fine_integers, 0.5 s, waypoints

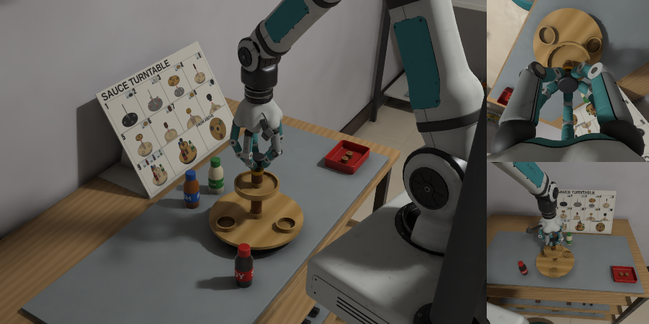R 519 -38 214, 0 0 -100, 100 3 0, 30, tips 0 -23 146, 22 -8 146, 14 18 146, -13 19 146, -22 -7 146. Base. Camera -256 758 931, 60 -58 -55, -70 -72 0
51880,-3835,21397,21893,22528,-12,2964,0,-2252,14606,2155,-754,14620,1398,1850,14627,-1300,1867,14626,-2204,-720,14595,0,0,0

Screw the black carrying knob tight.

51847,-3906,21518,30186,8662,-61,1503,0,-1049,14010,457,-144,13716,206,448,13727,-388,275,13725,-520,-193,13696,-10,-25,0
